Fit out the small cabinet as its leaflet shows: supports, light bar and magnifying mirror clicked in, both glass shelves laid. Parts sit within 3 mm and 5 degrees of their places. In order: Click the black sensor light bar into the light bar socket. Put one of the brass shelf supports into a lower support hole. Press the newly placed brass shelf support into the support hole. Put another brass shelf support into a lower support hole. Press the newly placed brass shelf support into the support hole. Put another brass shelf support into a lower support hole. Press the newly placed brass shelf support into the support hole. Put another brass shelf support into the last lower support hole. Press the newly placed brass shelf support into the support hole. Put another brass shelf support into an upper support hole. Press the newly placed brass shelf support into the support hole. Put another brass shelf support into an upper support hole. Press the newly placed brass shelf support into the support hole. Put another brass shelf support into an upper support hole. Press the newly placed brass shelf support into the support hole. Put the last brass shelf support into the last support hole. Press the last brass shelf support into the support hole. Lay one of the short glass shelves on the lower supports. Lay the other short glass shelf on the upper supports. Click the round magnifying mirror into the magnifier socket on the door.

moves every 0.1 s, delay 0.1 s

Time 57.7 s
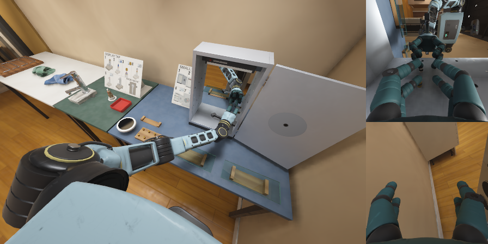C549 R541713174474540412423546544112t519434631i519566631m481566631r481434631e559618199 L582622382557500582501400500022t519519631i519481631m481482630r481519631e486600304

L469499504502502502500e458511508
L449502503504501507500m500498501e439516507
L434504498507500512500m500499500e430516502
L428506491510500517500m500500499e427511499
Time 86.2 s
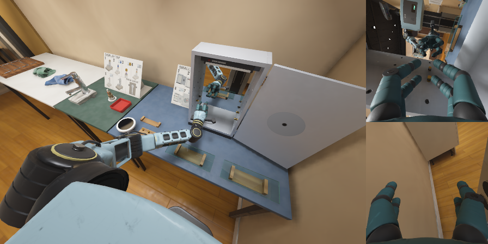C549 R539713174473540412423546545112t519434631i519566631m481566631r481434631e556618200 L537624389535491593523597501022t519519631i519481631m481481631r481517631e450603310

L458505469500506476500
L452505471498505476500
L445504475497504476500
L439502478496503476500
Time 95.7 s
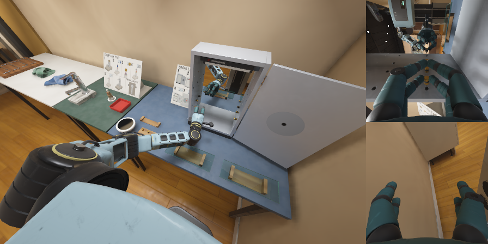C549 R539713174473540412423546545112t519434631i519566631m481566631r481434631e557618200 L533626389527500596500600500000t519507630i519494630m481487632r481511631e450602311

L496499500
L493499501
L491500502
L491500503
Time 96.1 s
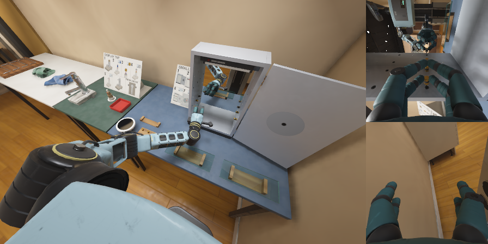C549 R539713174473540412423546545112t519434631i519566631m481566631r481434631e557618200 L532626390527500596500600500000t519507630i519494630m481487632r481511631e449601311

L492500503
L493499502
L495499501
hold
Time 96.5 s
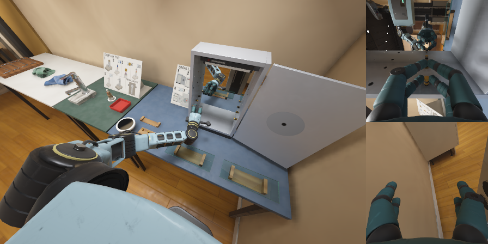C549 R539713174473540412423546545112t519434631i519566631m481566631r481434631e557618200 L529626391527500596500600500000t519507630i519494630m481487632r481511631e447601312

hold
hold
L498499500
L496499501t500502500i500499500m500504498r500497498
Lt500507500i500492500m500498499r500503499
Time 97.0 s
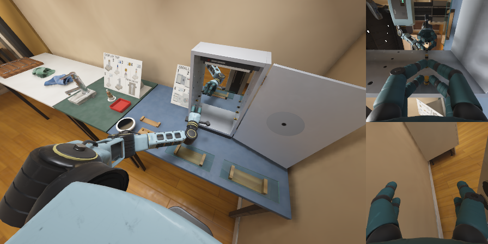C549 R539713174473540412423546545112t519434631i519566631m481566631r481434631e557618200 L529626391527500596500600500000t519507630i519494630m481487632r481511631e446601312

L499499500t500511501i500488501m500494500r500507500
L505498496i500489501m500494500r500507500
L512497493m500495500r500506500
L513491493r500503500
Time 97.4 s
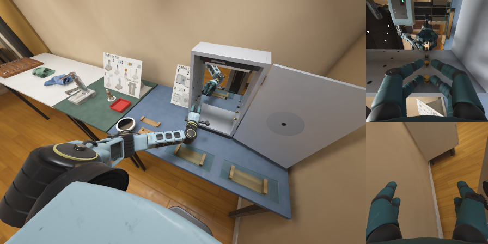C549 R539713174473540412423546544112t519434631i519566631m481566631r481434631e557618200 L529626391527500596500600500018t519517631i519483631m481482631r481517631e448601311

L509485496t500501500
L501485499i500499500
L494489502
L489494504
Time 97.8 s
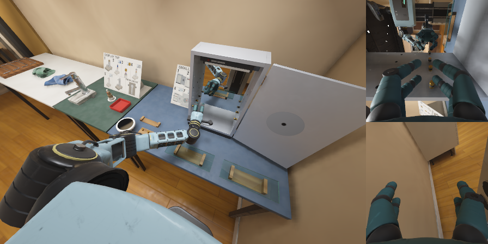C549 R539713174473540412423546545112t519434631i519566631m481566631r481434631e556618200 L532622390527500596500600500021t519519631i519481631m481481631r481519631e447601312

L486497505
L485498506
L482499508
Lr500499500
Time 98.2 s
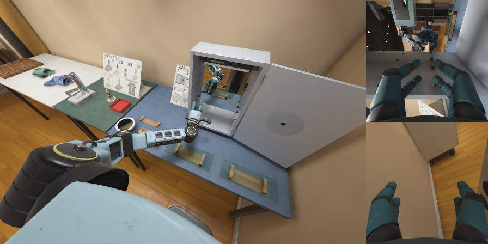C549 R539714175473540412423546545112t519434631i519566631m481566631r481434631e555618201 L528621391528501596500600499022t519519631i519481631m481481631r481520631e443600313

L484500507
Lr500498500
hold
hold
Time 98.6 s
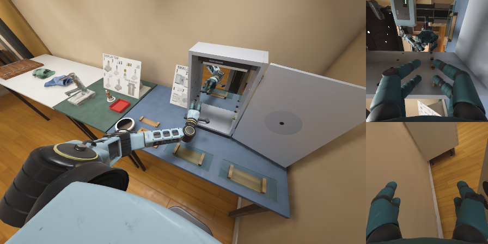C549 R538714175473540412423546545112t519434631i519566631m481566631r481434631e554618201 L527621391529501596501600499022t519519631i519481631m481481631r481520631e441600313

L502501499501498500500e510501502
L516501490501499498500r500497500e520505500
L519503484500500493500
L516504480499502487500
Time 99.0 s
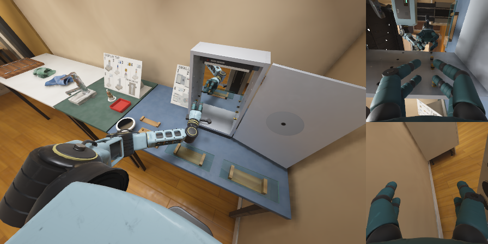C549 R539713174473540412423546544112t519434631i519566631m481566631r481434631e557618199 L533621388528499596505600499022t519519631i519481631m481481631r481518631e448601312

L507505480498503482500r500501500
L497506481497503479500
L485508481495503478500
L476509482494502477500
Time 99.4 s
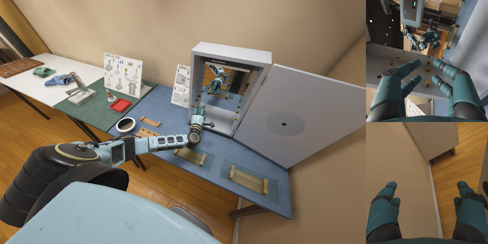C549 R539713174473540412423546545112t519434631i519566631m481566631r481434631e556618200 L532624382531497595527596495022t519519631i519481631m481481631r481519631e445603309

L469509482494501477500
L466509482493501477500
L463509482493500478500e467494490
L460509482492500478500
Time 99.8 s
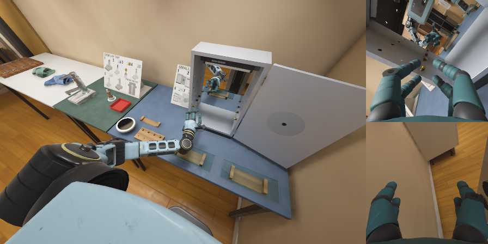C549 R539713174473540412423546545112t519434631i519566631m481566631r481434631e557618200 L522627377531497595551585486022t519519631i519481631m481481631r481519631e435603305

L457509482492499478500
L455509482491499478500
L454510482491499478500
L454511482491500478500
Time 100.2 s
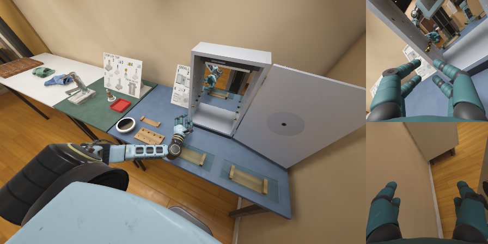C549 R539713174473540412423546544112t519434631i519566631m481566631r481434631e557618200 L507631371531500595571567478022t519519631i519481631m481481631r481519631e423599301

L455512483490500478500
L455513484489501479500
L456515486489501479500
L457516487488501479500
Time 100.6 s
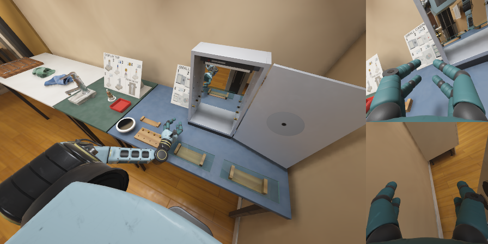C549 R540713174473540412423546545112t519434631i519566631m481566631r481434631e557618200 L492635366532504595584544469022t519519631i519481631m481481631r481519631e412592298

L459518488487502480500
L461520489486503481500
L464521491486504482500
L467523493487504484500
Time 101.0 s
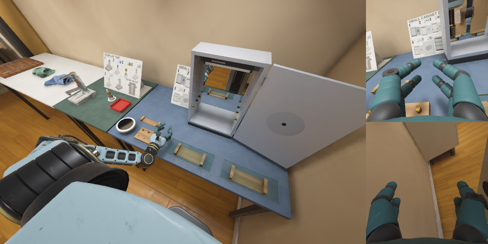C549 R540713174473540412423546545112t519434631i519566631m481566631r481434631e557618201 L478642362537511592590519461022t519519631i519481631m481481631r481519631e405583298

L472523495489503487500
L479523496491503490500
L487522497494502493500
L493522497496501496500
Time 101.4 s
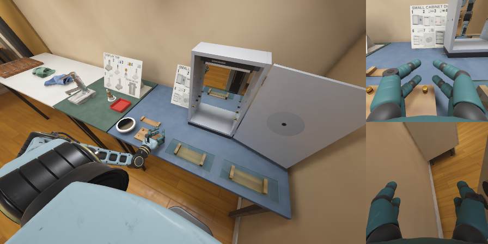C549 R540713174473540412423546545112t519434631i519566631m481566631r481434631e557618200 L471650361543516589590502456022t519519631i519481631m481481631r481519631e403581297

L497516498
L499509499
L500504499
hold
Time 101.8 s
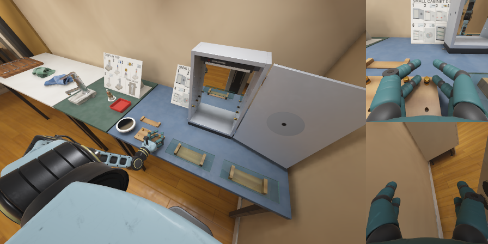C549 R540713174473540412423546545112t519434631i519566631m481566631r481434631e557618200 L470654361543517589590500456022t519519631i519481631m481481631r481519631e404583296

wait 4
L501499500
hold
hold
hold
Lt500494500i500506500m500505500r500494500
hold
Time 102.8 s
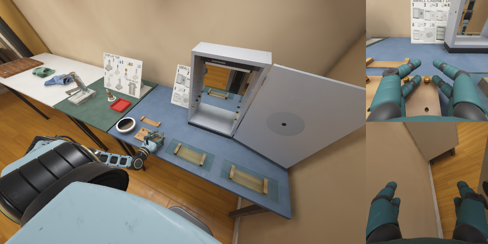C549 R540713174473540412423546545112t519434631i519566631m481566631r481434631e557618200 L470655361543517589590500456020t519518631i519482631m481481631r481518631e404583296

Lt500494500m500505500
Lt500494500i500506500m500505500r500494500
Lt500494500i500506500m500505500r500494500
L501500500t500494500i500506500m500505500r500494500
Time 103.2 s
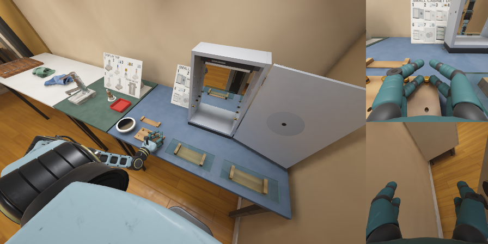C549 R540713174473540412423546545112t519434631i519566631m481566631r481434631e557618200 L470655361543517589590500456005t519510631i519489631m481486631r481512632e404583296

Lt500494500i500506500m500500499r500500499
Lt500498499i500502499m500503499r500496498
Lt500497498i500506497m500508497r500491496
L501499499i500505497r500492497
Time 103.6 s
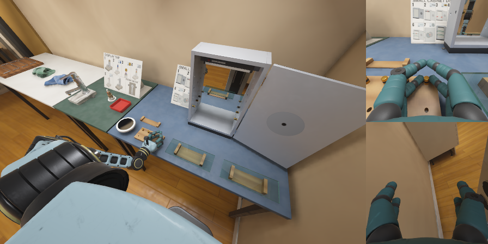C549 R540713174473540412423546545112t519434631i519566631m481566631r481434631e557618201 L470655361543517589590500456000t519506631i519492631m481487631r481511631e404584296

Lt500494497i500509495m500512495r500487495
Lt500498499i500503499m500507498r500493498
Li500503499
hold
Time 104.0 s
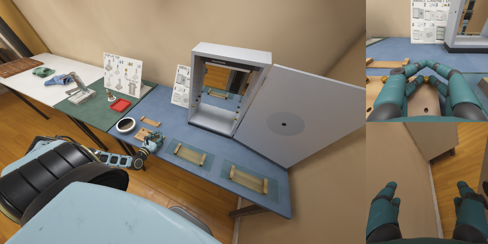C549 R540713174473540412423546545112t519434631i519566631m481566631r481434631e557618200 L470655361543517589590500456000t519506631i519493631m481487632r481511632e404583296

hold
L500491499e498491506
L501483500
L504478500499500498500
L508479501499500496500
